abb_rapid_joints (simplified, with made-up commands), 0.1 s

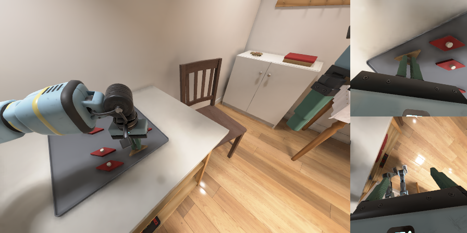R joints 150 58 -76 117 -59 114 -112, 386 -277 275, 0 0 -100, 0 -100 0, 110. L joints 124 38 -90 109 -90 90 74, 494 152 42, 1 0 -100, -6 100 0, 10. Torso joints 294. Base. Head 1 41. Camera 233 1 422, 75 1 -66, 1 -100 0
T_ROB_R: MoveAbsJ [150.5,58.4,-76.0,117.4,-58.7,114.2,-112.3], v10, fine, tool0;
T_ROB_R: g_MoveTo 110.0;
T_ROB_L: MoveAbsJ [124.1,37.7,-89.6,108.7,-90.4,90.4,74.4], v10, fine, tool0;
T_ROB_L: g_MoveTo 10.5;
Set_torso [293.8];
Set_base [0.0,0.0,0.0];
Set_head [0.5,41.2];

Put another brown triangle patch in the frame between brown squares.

T_ROB_R: MoveAbsJ [150.5,58.3,-76.0,117.4,-58.6,114.2,-112.2], v10, fine, tool0;
T_ROB_L: MoveAbsJ [126.6,42.3,-87.3,112.1,-87.0,93.3,69.9], v300, fine, tool0;
T_ROB_L: g_MoveTo 0.1;
Set_base [0.0,-0.1,0.0];
